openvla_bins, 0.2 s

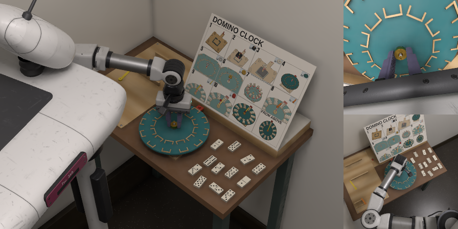R 8 28 1921, 1 71 70, -98 -12 14, 23. Base. Camera 1422, -2 -71 -70

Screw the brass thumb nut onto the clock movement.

128 129 128 129 192 191 1 128 128 128
